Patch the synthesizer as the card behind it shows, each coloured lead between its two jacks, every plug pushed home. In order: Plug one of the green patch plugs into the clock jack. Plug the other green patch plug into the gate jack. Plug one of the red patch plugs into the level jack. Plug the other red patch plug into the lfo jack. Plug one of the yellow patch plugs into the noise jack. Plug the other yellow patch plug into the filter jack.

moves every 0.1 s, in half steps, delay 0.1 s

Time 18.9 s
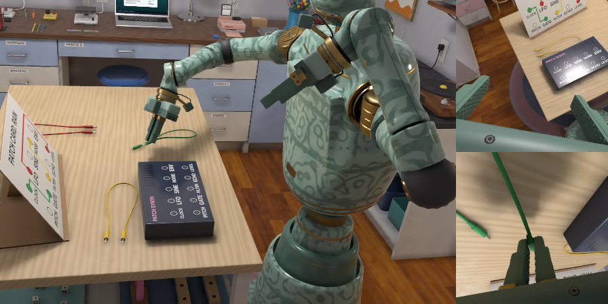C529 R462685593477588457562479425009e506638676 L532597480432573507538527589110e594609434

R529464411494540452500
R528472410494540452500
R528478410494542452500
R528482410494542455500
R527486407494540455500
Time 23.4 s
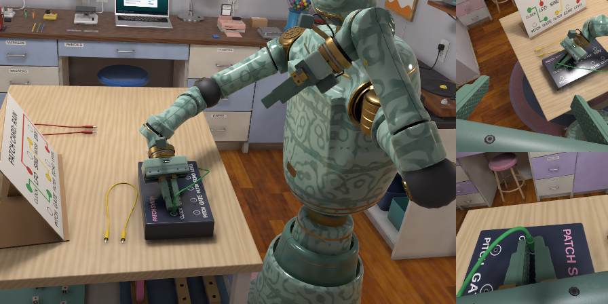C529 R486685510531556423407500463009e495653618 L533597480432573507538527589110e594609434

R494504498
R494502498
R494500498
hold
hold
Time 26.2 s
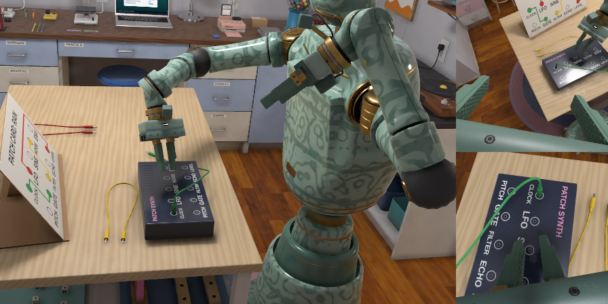C529 R479674542521588457420490441021e485631633 L532597480432573507538527589110e594609434

R475514626548476540500
R475516626548478540500
R475520628548480540500
R473526629547482542500
R469540627547482542500
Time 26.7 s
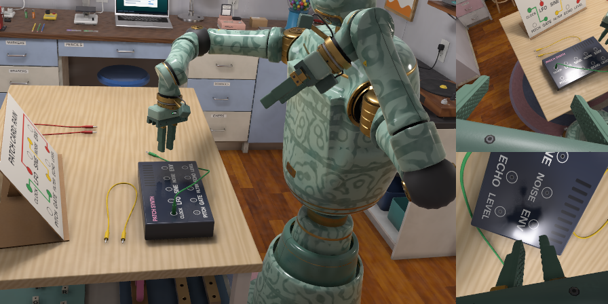C529 R473678575491600498436492424021e486619646 L532597480432573507538527589110e594609433

R466554617545484540500e513500545
R466564596540486537500
R468564572530488530500
R475552548520492521500
R483538532513496513500
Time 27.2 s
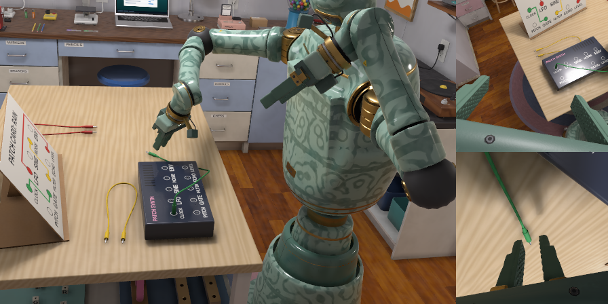C529 R466692597462589523446499416021e488624653 L532597480432573507538527589110e594609434

R489522517
R494510505
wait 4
R497504498
hold
R497504498
hold
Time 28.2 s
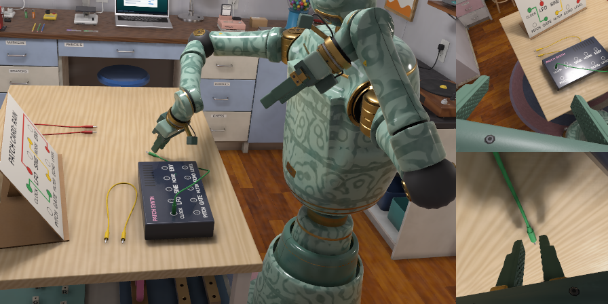C529 R465694599459588526447500415021e488626653 L532597480432573507538527589110e594609434

hold
R496508499
R492520504500498500500
R487534508500496500500
R483536510
R483528508
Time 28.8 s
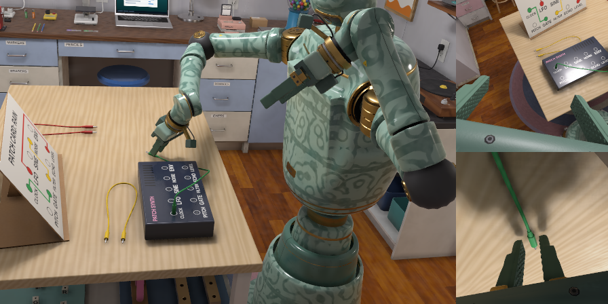C529 R464698600459588525448500414021e489627654 L532597480432573507538527589110e594609434

R486522507
R487516505
R489510505
hold
hold
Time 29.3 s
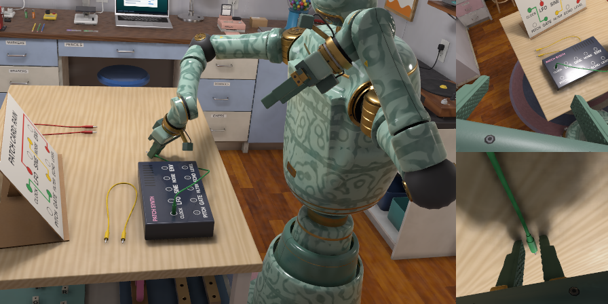C529 R462701601459588525449500414021e490629654 L533597480432573507538527589110e594609434

R493510503502500501479
hold
R493508503
hold
hold
hold
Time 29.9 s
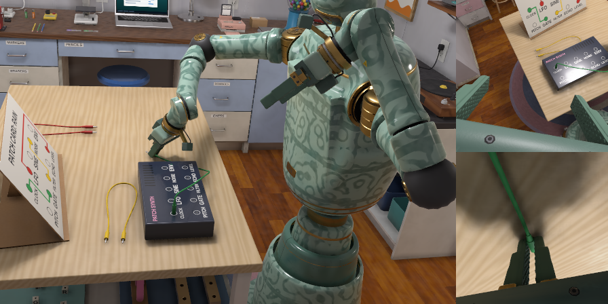C529 R462701602459587525449500414009e490629654 L532597480432573507538527589110e594609434

R496484499498500496500
R498458492494500491500
R511432466486502478500
R531422437479504467500
R543422408470504455500
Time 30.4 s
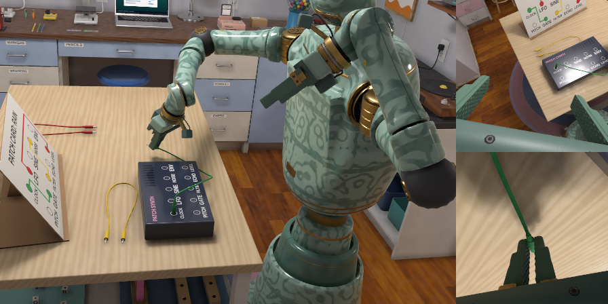C529 R465688596471594517447499415009e489622655 L532597480432573507538527589110e594609434

R550432394466502448500
R553446386463502444500
R555460380462504445500
R556474379462504445500
R555482380462504445500
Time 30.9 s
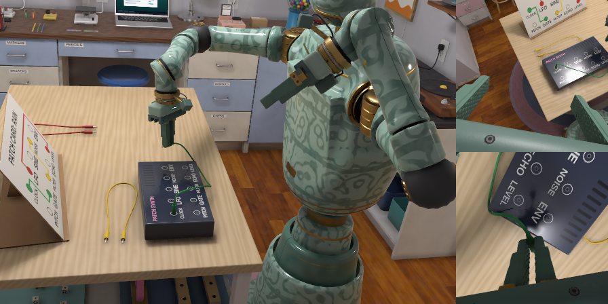C529 R479675567517598487444498417009e485620643 L532597480432573507538527589110e594609434

R552486381462504442500
R553488379462506442500
R552490378461506444500
R549492381461508447500
R540512399468506454500
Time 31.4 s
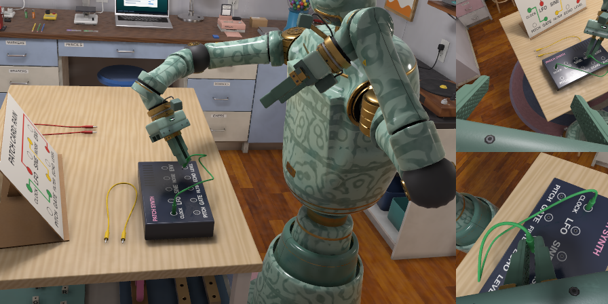C529 R493671537558569456441499420009e486634627 L532597480432573507538527589110e594609434

R530530424474504463500
R513540456482504473500
R501540484490502483500
R495528497
hold
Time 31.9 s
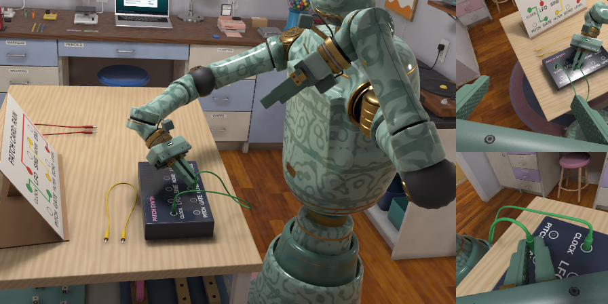C529 R498677527570548446439501421009e491645619 L532597480432573507538527589110e594609434

R494506498
hold
hold
hold
hold
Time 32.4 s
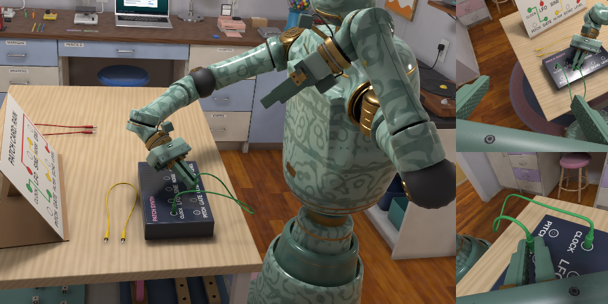C529 R498678527569548447439500421009e491645618 L532597480432573507538527589110e594609434

hold
hold
hold
hold
hold
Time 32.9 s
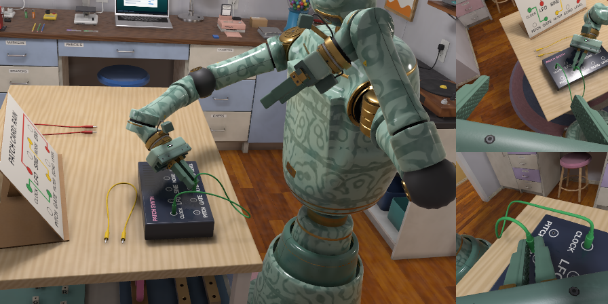C529 R498678527569548447439500421009e491645618 L532597480432573507538527589110e594609434

hold
hold
hold
hold
hold
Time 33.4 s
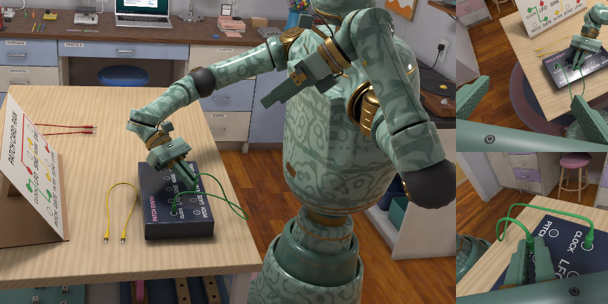C529 R498678527569548447439500421009e491645618 L532597480432573507538527589110e594609434

hold
hold
hold
R495516497496500495500
R496526495494500491500e513530509
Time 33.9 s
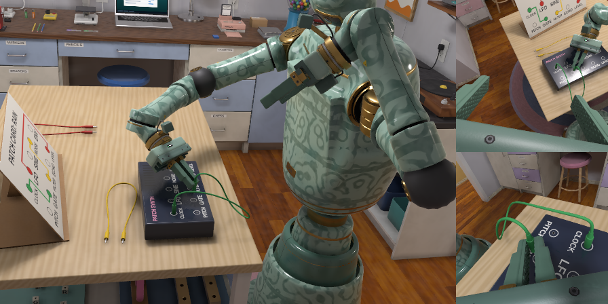C529 R498679527570547446439500421009e491646618 L532597480432573507538527589110e594609434

R496526495496500492500e516532508
R495518497e508522513
R495514497e503512517
R496516499
R494516498
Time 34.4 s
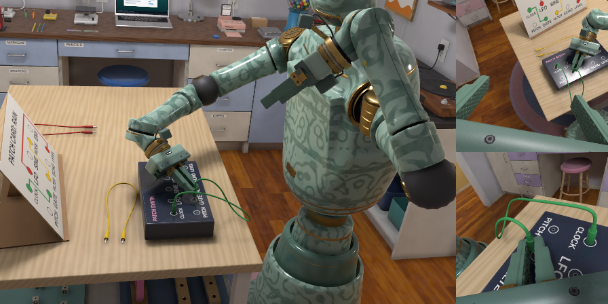C529 R498682527571543445439500421009e494651616 L532597480432573507538527589110e594609434

R494518498
hold
hold
hold
R495514497
R495522497
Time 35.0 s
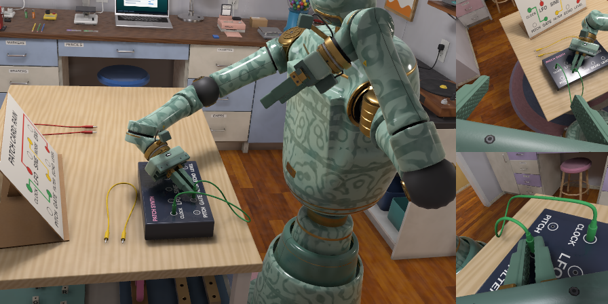C529 R498684527571543445439500421009e494652616 L532597480432573507538527589110e594609434

R495526497
R495530497
R495530497
R495528497
hold
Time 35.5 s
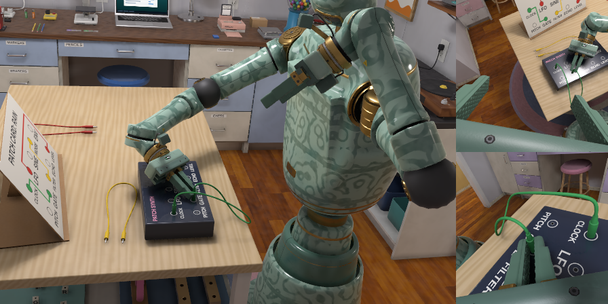C529 R498686527572542444439500421009e495653614 L532597481432573507538527589110e594609434

hold
R494518498
R494508498
R494504498
R494502498
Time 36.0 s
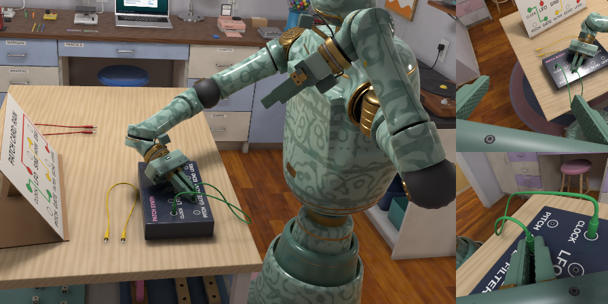C529 R498686527572542445439500421009e495653615 L532597480432573507538527589110e594609434

hold
hold
R494502498501500498517
hold
R494504498
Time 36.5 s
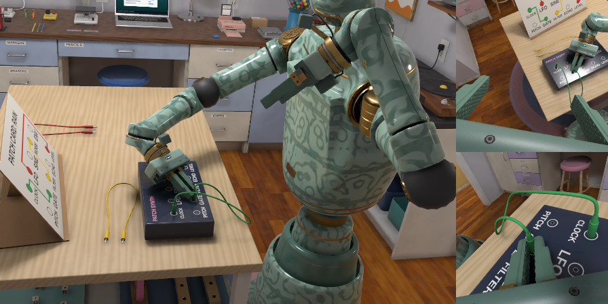C529 R498686527571544445439501421011e495652615 L532597480432573507538527589110e594609433

hold
hold
R494504498
R487496505498498503500
R473482515496496509500
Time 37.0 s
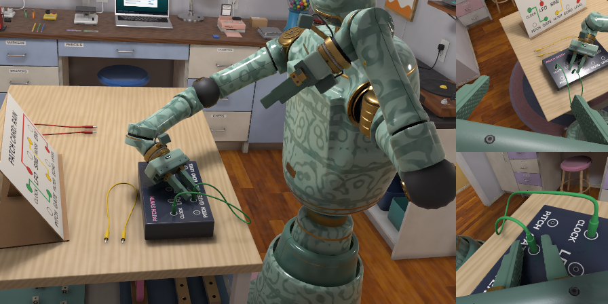C529 R498686527571544445439501421026e495652615 L532597480432573507538527589110e594609434

R458470530491494520500
R450464546485488536500
R446468558481482545500
R447472560479476551500
R448478559481474553500
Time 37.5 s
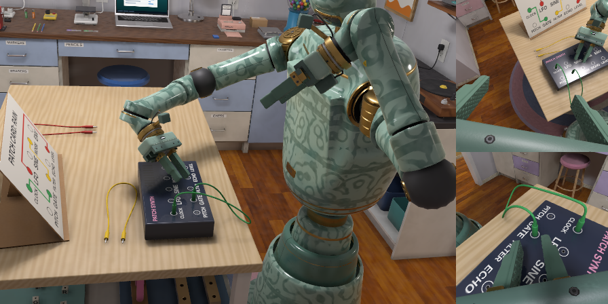C529 R489678536564555446448479417026e491647625 L532597480432573507538527589110e594609433

R448482559483472554500
R447486560486470553500
R447492560488466553500
R447496560489464551500
R444500561492464548500
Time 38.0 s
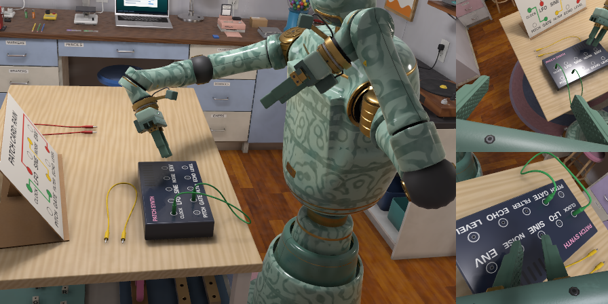C529 R476672553546574451489450414026e489641637 L532597480432573507538527589110e594609434

R442506560495462547500
R441510559496460548500
R441512559499458548500
R441512559501456544500
R441512559504454544500
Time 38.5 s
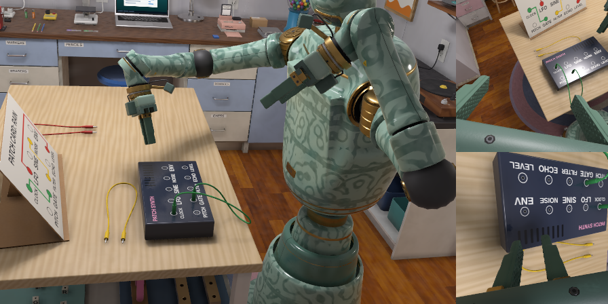C529 R461673570524589461545454424026e490639646 L532597480432573507538527589110e594609433

R441512559505454542500
R438512559508454542500e512506535
R438512559509452540500
R439512558512452540500
R437510556513450538500
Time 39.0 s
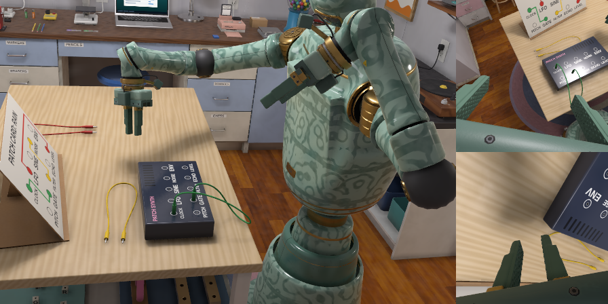C529 R446675586504596472585483451026e492641650 L532597480432573507538527589110e594609433

R437510556515450535500
R437510556518450534500
R438510555521450533500
R438510555523450530500
R438508555524448529500
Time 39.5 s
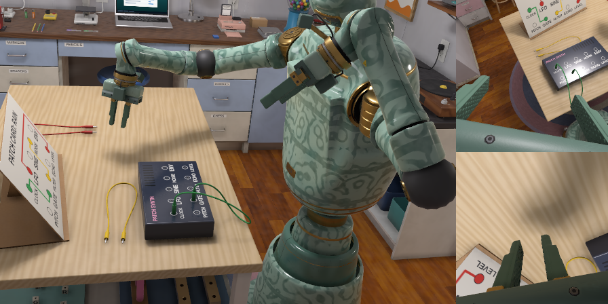C529 R432677601484597485599516494026e493642652 L532597480432573507538527589110e594609433

R438508552525448527500
R438508552528450526500
R440510553529450525500
R441512552530450523500
R443516551533450520500
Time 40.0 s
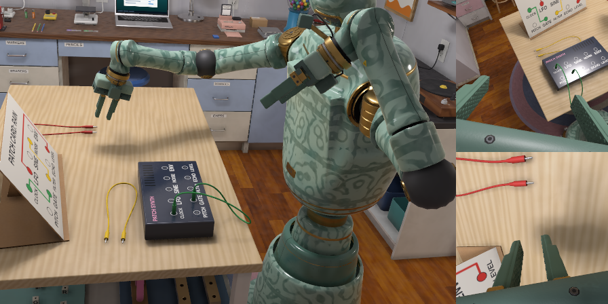C529 R418678616466594497584532543026e494642654 L532597480432573507538527589110e594609433

R446522550535450519500
R451528551536450518500
R455536552536450515500
R459544550537452513500
R464546546535456512500
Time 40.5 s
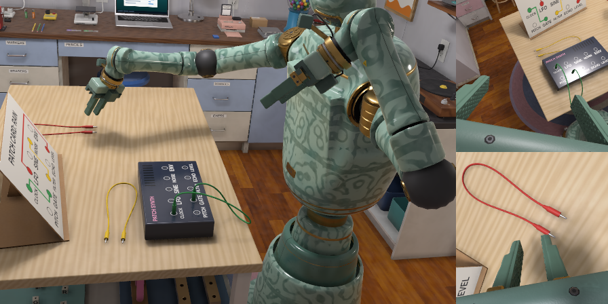C529 R406684630452587507551521584026e495643656 L532597480432573507538527589110e594609433

R470546540534462511500
R473540532526470508500
R478534526519478504500
R484524516511486502500
R491514506504494501500
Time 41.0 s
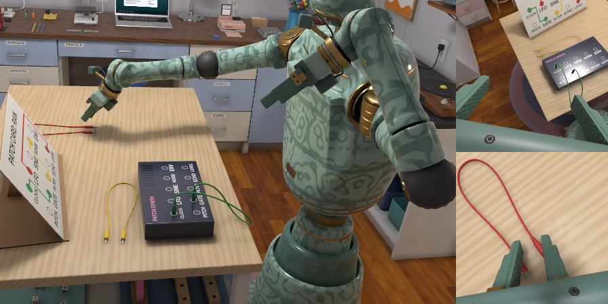C529 R401693639443581513524501597026e496644657 L532597480432573507538527589110e594609433

hold
hold
hold
R494522501499498502500
R497536501499496502500
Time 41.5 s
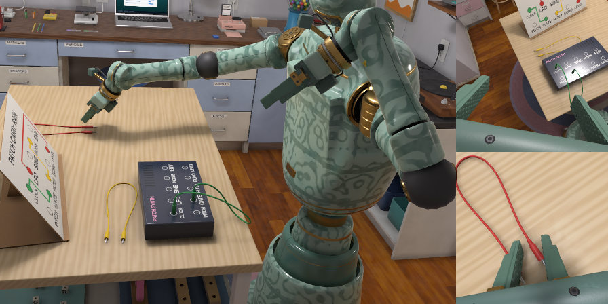C529 R401694639442581513522500598026e496645657 L532597480432573507538527589110e594609433

R496538502
R493530500
R493524500
R493518500
hold
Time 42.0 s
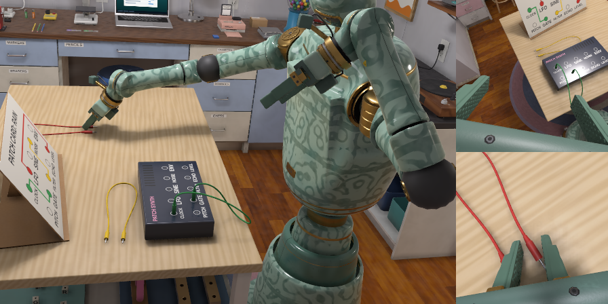C529 R401700639442581512521501598026e497647656 L532597480432573507538527589110e594609433

hold
hold
R493510500498500499474
hold
hold
hold
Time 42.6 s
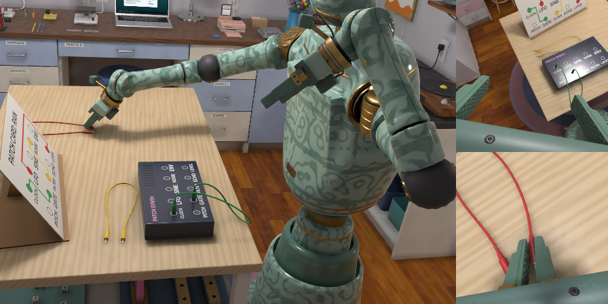C529 R401700640442581512521501598009e497647656 L532597480432573507538527589110e594609434

hold
hold
hold
R498488496
R508468488
R539464471
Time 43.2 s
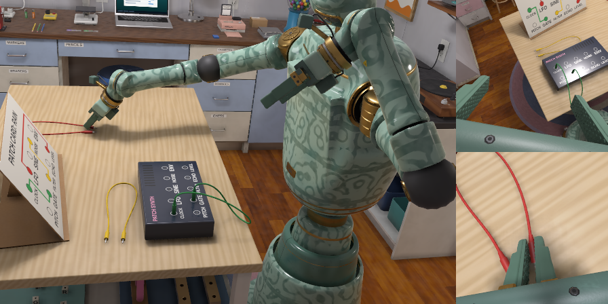C529 R402699639442581512521501598009e497647657 L532597480432573507538527589110e594609433

R574476451
R597492436
R605500431
R607506428
R609506429
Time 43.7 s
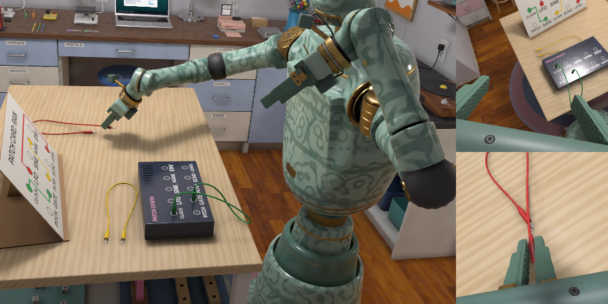C529 R424693624441580511521501598009e505649668 L532597480432573507538527589110e594609433

R609506429
R609506429501498498500
R608506426
R607508428
R593516438
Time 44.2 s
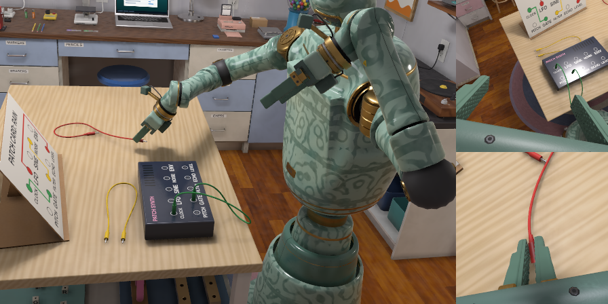C529 R453693606442580511520501598009e509656665 L532597480432573507538527589110e594609433

R574524449
R543534469
R516538487
R502530497
hold
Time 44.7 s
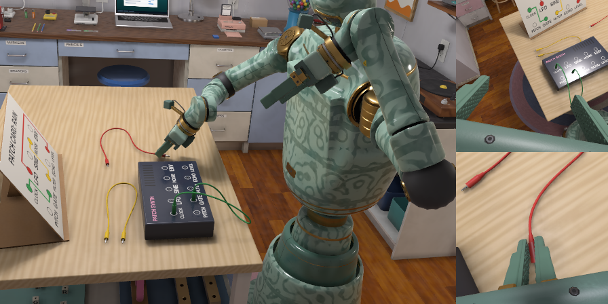C529 R467698597442581511520501598009e511662661 L532597480432573507538527589110e594609434

hold
hold
R496508499
R496512499
R497516501
R497516501
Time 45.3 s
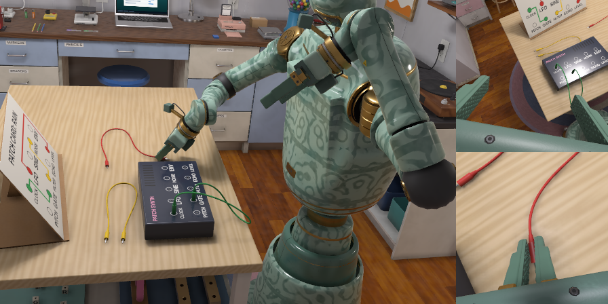C529 R467700597442581511520501598009e511662660 L532597480432573507538527589110e594609433

R496504499500500500512 L496504499
hold
hold
hold
hold
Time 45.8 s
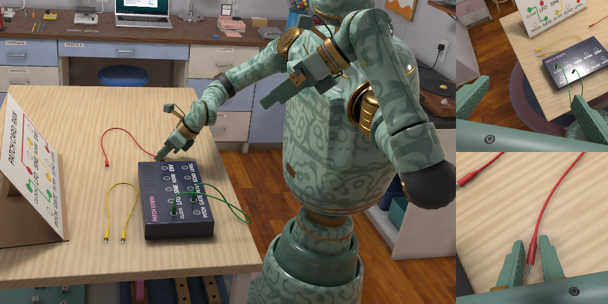C529 R467700597442580511520501598021e511662660 L532597480432573507538527589110e594609433

hold
R497500501498500489500
R497494501497498476500
R497492501495498461500
R498496499493498447500
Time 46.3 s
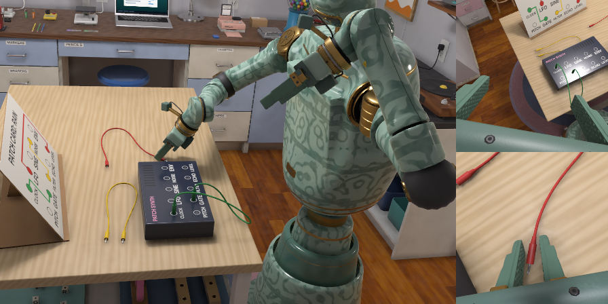C529 R467699597448585510520501598021e510661661 L532597480432573507538527589110e594609433

R497496498491496438500
R497494498491496436500
R497494501489496434500
R497494501489496434500
R497492498489496434500
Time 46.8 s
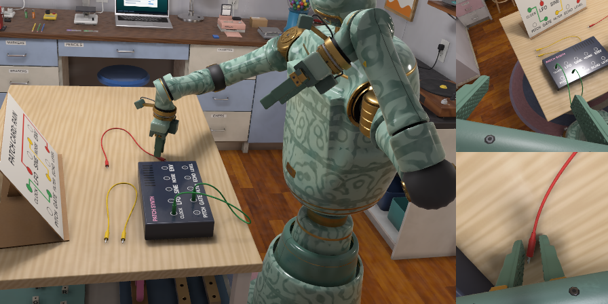C529 R467697598503600501515498599021e500652655 L532597480432573507538527589110e594609433

R495492497490496437500
R492494497491498443500
R491494499494498452500
R490498500495498465500
R490504500496500478500
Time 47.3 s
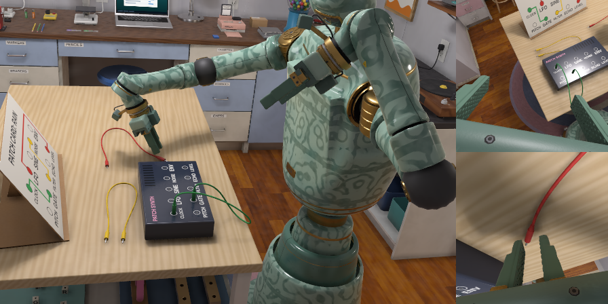C529 R466694597548587495512499599021e493646645 L532597480432573507538527589110e594609433

R490506500498502489500
hold
hold
R494506498
hold
R494506498500506500500
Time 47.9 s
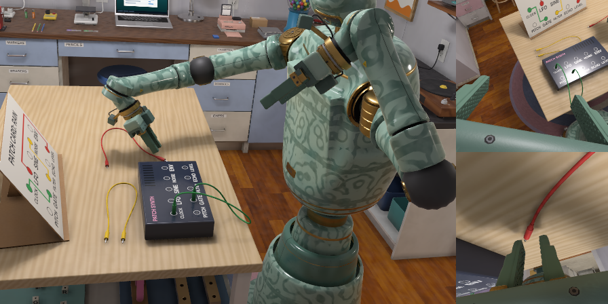C529 R466694597557582493512500599021e491644641 L532597480432573507538527589110e594609433

R494504498500514500500
R496504499500522500500
R496504499500528500500
R494504501500530500500
R496504499500530500500
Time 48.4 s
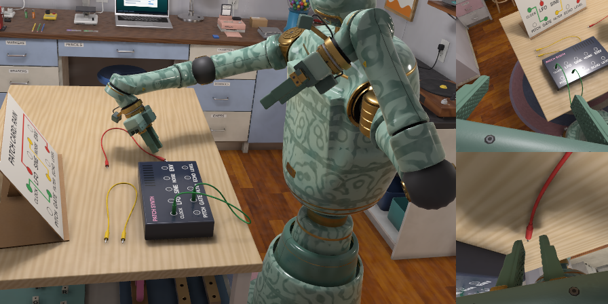C529 R466694598555582484528500596021e492645645 L532597480432573507538527589110e594609433

R494504498500530500500
R496506499500530500500
R494504498500524500500
R494504501501516498500
R493504500500508500500
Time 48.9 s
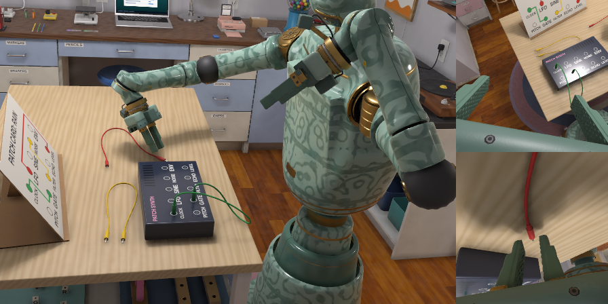C529 R466694598549582471551500586021e496647653 L532597480432573507538527589110e594609433

R494504498500504500500
hold
R496504499
R496506499
R496520499
R497532498
